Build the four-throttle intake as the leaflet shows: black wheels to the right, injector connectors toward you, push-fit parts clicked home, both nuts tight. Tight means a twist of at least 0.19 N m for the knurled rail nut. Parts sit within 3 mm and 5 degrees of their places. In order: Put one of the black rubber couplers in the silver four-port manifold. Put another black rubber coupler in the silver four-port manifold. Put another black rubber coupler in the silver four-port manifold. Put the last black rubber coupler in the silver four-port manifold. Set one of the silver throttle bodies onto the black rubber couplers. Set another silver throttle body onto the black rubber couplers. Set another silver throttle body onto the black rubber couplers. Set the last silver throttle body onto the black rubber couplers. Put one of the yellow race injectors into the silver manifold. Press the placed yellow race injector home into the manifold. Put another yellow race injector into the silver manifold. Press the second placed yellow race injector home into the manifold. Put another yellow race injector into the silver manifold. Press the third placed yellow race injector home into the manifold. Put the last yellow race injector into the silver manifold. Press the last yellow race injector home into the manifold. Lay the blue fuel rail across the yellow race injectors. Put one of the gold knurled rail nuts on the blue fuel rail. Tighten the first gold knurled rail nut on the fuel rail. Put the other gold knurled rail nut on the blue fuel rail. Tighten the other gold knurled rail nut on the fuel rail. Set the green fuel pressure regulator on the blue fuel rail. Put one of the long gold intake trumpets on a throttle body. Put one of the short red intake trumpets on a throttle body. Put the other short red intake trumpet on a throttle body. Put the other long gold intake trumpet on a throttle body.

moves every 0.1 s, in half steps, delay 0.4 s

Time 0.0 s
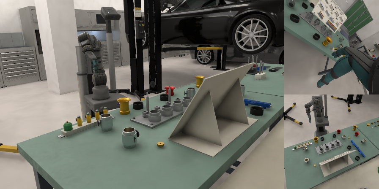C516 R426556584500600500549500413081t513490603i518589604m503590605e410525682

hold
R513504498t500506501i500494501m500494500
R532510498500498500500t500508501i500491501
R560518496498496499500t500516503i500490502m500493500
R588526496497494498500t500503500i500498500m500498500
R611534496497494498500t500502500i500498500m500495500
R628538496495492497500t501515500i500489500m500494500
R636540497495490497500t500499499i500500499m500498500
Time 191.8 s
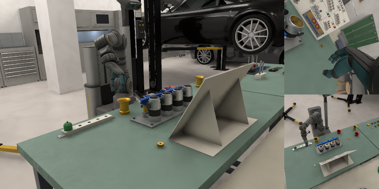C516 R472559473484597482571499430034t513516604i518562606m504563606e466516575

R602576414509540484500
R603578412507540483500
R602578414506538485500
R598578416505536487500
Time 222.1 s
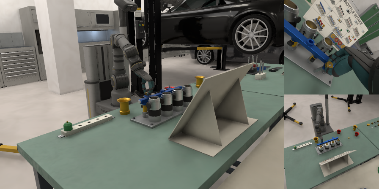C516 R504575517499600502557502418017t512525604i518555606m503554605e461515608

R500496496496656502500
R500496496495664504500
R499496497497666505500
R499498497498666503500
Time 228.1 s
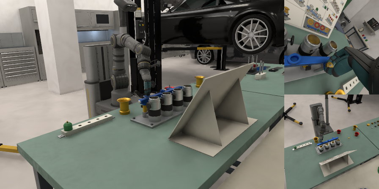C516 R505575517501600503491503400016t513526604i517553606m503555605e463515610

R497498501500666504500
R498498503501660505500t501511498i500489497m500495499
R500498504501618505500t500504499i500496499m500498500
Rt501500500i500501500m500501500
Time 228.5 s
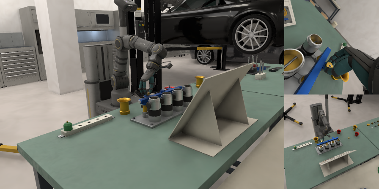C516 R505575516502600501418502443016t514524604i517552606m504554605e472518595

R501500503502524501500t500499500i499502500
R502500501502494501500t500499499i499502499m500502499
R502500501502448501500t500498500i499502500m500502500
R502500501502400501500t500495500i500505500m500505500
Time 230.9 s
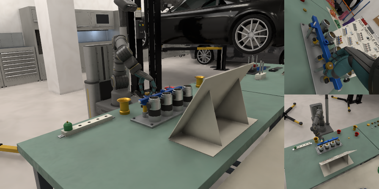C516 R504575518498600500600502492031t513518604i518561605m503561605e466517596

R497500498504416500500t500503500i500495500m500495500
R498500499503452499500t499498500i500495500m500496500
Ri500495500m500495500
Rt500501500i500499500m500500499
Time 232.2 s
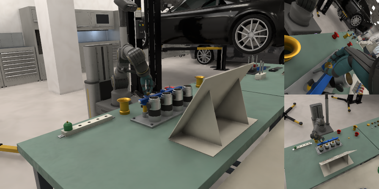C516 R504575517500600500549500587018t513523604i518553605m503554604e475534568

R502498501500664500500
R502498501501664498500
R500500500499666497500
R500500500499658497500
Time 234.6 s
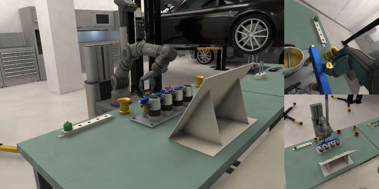C516 R504575517500600500402500521019t512523604i518554605m503554605e484531577

R503498502500362500500
R502498501500356500500
R503498502499354502500
R501498503499354502500
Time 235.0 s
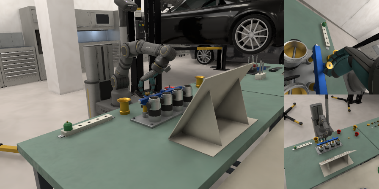C516 R504576516501600500400501493027t513519604i518559605m503558605e482527580

R501498505500356500500
R500498504498360499500
R499498502499364497500
R498496499497370498500
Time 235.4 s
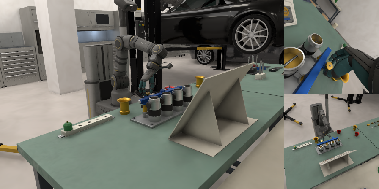C516 R505576517500600501434501425031t513517604i518561605m503561605e472518595

R498496496498374496500
R496494495498376496500
R496496495498374496500
R499494495496382495500
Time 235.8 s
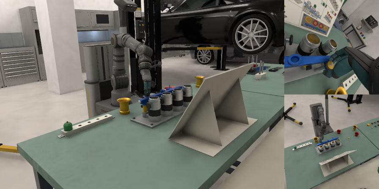C516 R505576518499600503505503400031t513517604i518561605m503561605e463515609

R503494495497416494500
R503494495
R502496497499480497500
hold
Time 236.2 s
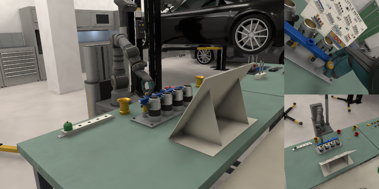C516 R504576518498600502566503425031t513517604i518561605m503561605e461515609

hold
hold
hold
hold
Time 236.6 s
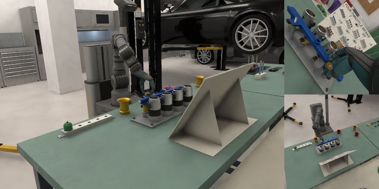C516 R505575518500600500584500446031t513517604i518561605m503561605e463515604

hold
R501502498
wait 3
R499502497t500501500i500499500m500499500
R498502496500502500500t500505500i500495500m500495500
R498502496500504500500
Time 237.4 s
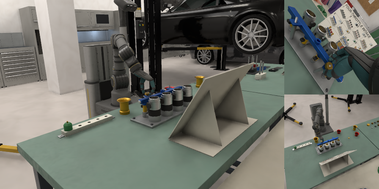C516 R505575518500600500585500447031t513517604i518561605m503561605e463516604

Ri500495500m500495500
R501500498500506500500t499504500i500495500m500495500
R501500498500514500500t499504500i500499500m500495500
R501500498500542500500m500499500
R500500500500572500500t501504499i500496499m500499499
R500500500500596500500t502512496i500490497m501496498
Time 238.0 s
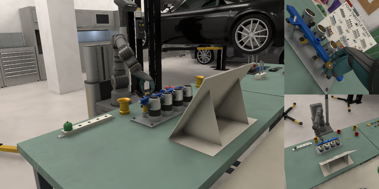C516 R504576517500600500584500446023t513522604i518557605m503556605e463516604

R503498499498606499500t502515495i499487496m501494497
R502498497498612499500t502515495i499486496m501493498
R502496497496612500500t503516494i499485495m500492497
R502496497496606500500t505519493i499484494
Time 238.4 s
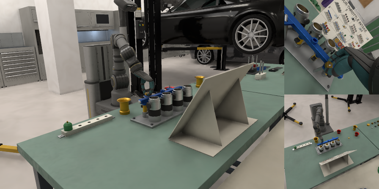C516 R504576517500600501573501431020t512523605i518556606m503555606e462515606

R502496497496598500500
R499496497497592501500t507519493
R499496497497586501500
R499496497499570502500
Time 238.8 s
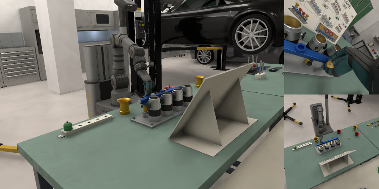C516 R504576517500600502523502403017t510525604i518555605m504554605e462515610

R499496497499554502500t509520493i498486495
R498496499499540502500
R498496499500534500500t511520493
R500498500500530500500
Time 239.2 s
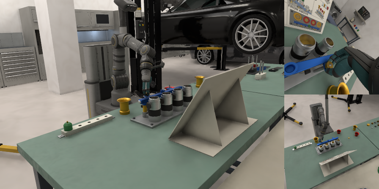C516 R505576517500600501472501404016t509525604i518553605m503554605e465515606

R500498500500530500500t512521492
R500498500500530500500
R500498500500530500500t513521492
R500498500500530500500
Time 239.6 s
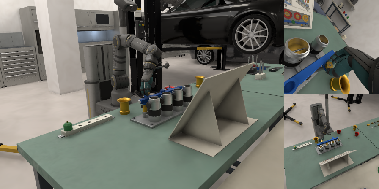C516 R504576517500600500449500414016t508525604i518553605m503554605e468516602

R500498500500530500500
R500500500500496500500t515521492
hold
Rt505519493m500492497
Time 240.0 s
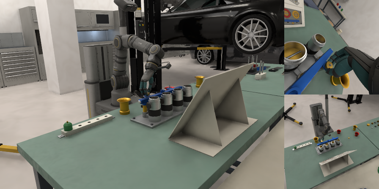C516 R504576517500600500438500422016t508525604i518553605m503554605e470517599

hold
Rt499517494
R499498502500500500500t494510496i500487495m501492496
Rt492509497
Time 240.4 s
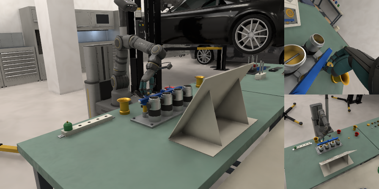C516 R505576517500600500433500426015t518526604i517553605m503554605e471517598

hold
Rt491510497
Rt495508497i500491496m501494497
Rt498503499i500497499m500498499
R497498505502498501500t501500500i500501500m500501500
Rt500499500i500502500m500501500
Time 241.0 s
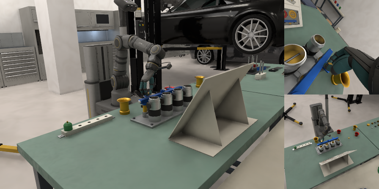C516 R505576516500600499434500425008t523531602i517551604m503553604e470517598

Rt500498500i500502500m500502500
R498500503t499497500i499502500m500502500
Rt498494501i499504500m500505500
Rt493489501i500508500m500506500
Rt490487501i500509500
Rt489489501i501506500
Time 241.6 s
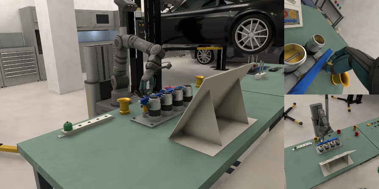C516 R505576516500600500434500425012t524530602i518554605m503555605e470517598

Rt494495501i500501501
Rt498500501
hold
Rm501501501
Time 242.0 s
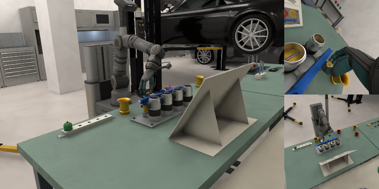C516 R504576517500600500434500424028t519520603i517561605m503561605e470517598

hold
hold
R500498500500458500500
R499498502503416499500
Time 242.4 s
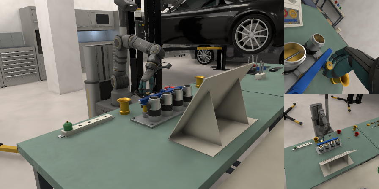C516 R504576517500600500435500424033t513517605i517562606m503562605e470517598

R498498503502382501500t499500500
R498498503500370500500
R499498502498370499500
R498496499497372498500
R497496498497376498500i501500500
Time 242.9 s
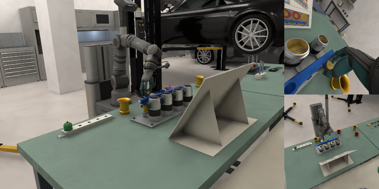C516 R504576517500600501455501411033t513517605i517562606m504563606e468516602

R496498495497378498500
R499498495498378496500
R500498496499372497500
R502498497500366496500
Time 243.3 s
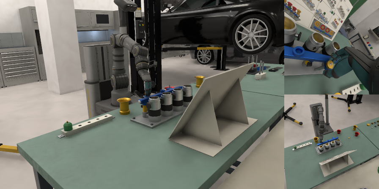C516 R504576518499600502524502403033t512517605i517562606m504563606e462515611

R502498497500360496500
R502498497499378495500
R501498498500416496500
hold
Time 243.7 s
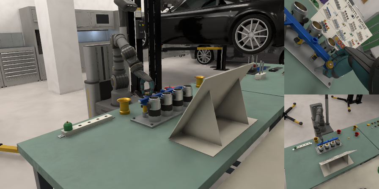C516 R504576518498600501579502439033t512517605i518562606m504562606e462515607

hold
hold
hold
hold
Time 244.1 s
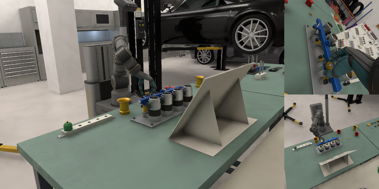C516 R504576518499600500600501494033t512517605i518562606m504562606e467518593

R502500497500502500500t500506500i500494500m500494500
hold
R502500497498504499500i500494500m500494500
Rt500505500i500493500m500494500
R501498498500506500500t500504500i500493500m500494500
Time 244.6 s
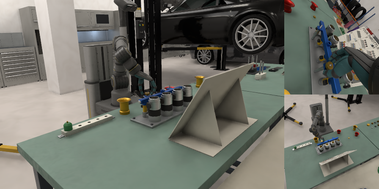C516 R504576518500600501600500499033t512517605i518562606m504562606e467519591

R500498500500514500500t500504500i499499500m500499500
R500500500500546500500t501505498i499495498m500497498
R498500499500580500500t502515495i499490496m500495497
R499500497500596500500t503523491i499483494m500491496
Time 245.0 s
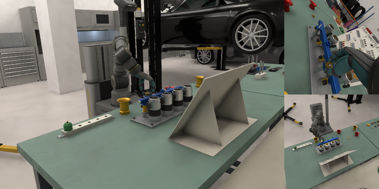C516 R504576517500600500600500497020t513523605i518555606m504556606e467519592

R499498497500596500500t504524491i499483494
R499498497498592499500t505519493i498485494
R501498498498588499500t508521492i498484494
R501496498498586499500t510522492m500492497
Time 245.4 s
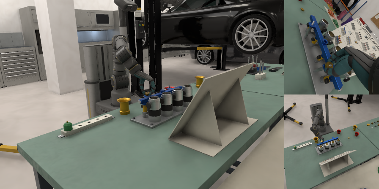C516 R504576518500600500596501471018t511524604i518554606m504555605e466517596

R499496497498584499500t512522492m500491497
R499496497498568499500t514522492
R498496499498552499500
R498496496498540499500
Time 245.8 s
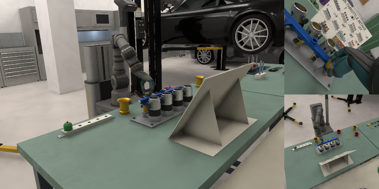C516 R505576517500600501570501429016t505526603i518553605m504555605e462515606

R496498495500534500500
R496498495500532500500
R498500499500500500500
hold
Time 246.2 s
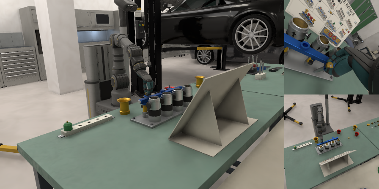C516 R505576518500600500541500409016t510525604i519552605m503555606e460515610

Rt511523491m501490495
hold
hold
Rt511522492
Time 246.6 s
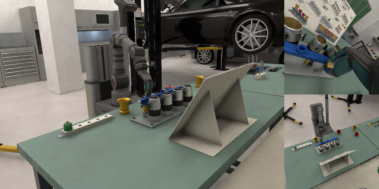C516 R505576518501600500532500405016t509525604i519551605m503555606e461515611

Rt506511497i499493498m500495499
R499496497t499500500i500501500m500500501
Rt500499500m500501500
Rt500498500i500502500m500501500
Rt501498500i500502500m500502499
R498500499t501497500i500503500m500503500
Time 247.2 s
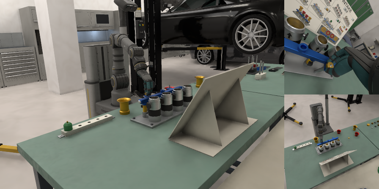C516 R505576518501600500535500406016t510525604i519551605m503556605e460515611

Rt502494500i499507500m500505500
Rt503495500i498507499m500503499
Rt503497500i499505499m500502499
Ri499501500
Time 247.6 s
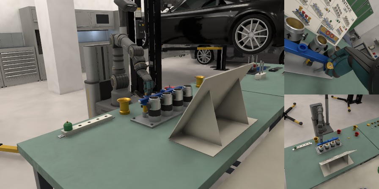C516 R505576517501600500535500406022t509522604i519555606m503558606e461515611

R501490498
R501472498
R505456503t500498500i500502500m501502500
R512452512500498500500
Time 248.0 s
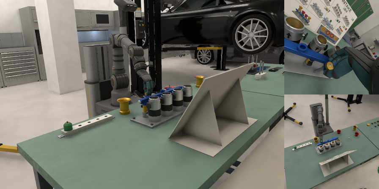C516 R505576518501600500535500406032t512517604i518561605m503561605e460515611

R531456525500496500500
R553464545500494500500
R576472563500492500500
R595478579500490500500
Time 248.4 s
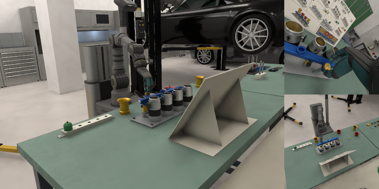C516 R505571518501600500535500406033t512517604i518562605m503562605e460515611

R605480589500488500500
R609484594502486501500
R611486595500484500500
R613490596500482500500
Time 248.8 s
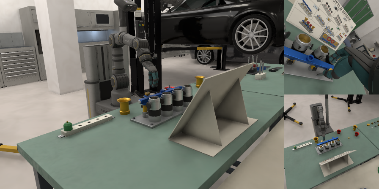C516 R514566525501600500538500407035t512516604i518563605m504563605e459515614

R613498596501482498500
R613508596503482499500
R613520596503482499500
R609530594500482500500
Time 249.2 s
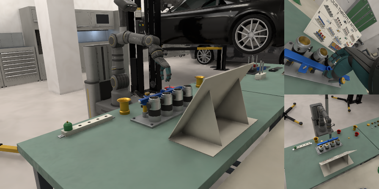C516 R531563540500600500545500411035t512516604i518563605m504563605e460515616

R608542593500482500500
R605552589500482500500
R603562588501482498500
R602568587501482498500
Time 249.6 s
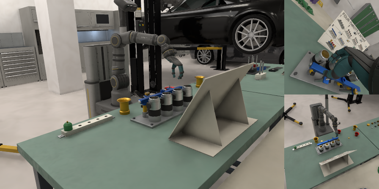C516 R549565555500600500553500415035t512516604i518563605m504563605e463515614

R600570586501482498500
R600570586501482498500
R597570584501484498500
R592572580501486498500
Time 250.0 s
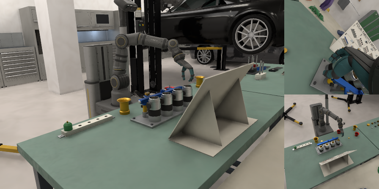C516 R565573569499600500561500421035t512516604i518563605m504563605e471516608

R581572571498488499500
R563568555
R542556536501494498500
R521536519501496498500
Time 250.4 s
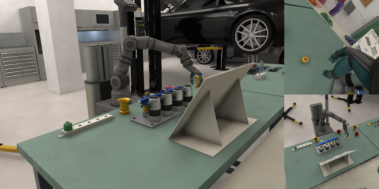C516 R581584583499600500568501427035t512516604i518563605m504563605e483520603

hold
hold
hold
hold
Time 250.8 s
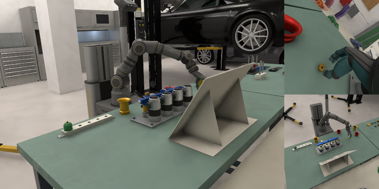C516 R591594591500600500571500430035t512516604i518563605m504563605e495525601

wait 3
R498498496
hold
hold
R499498497
hold
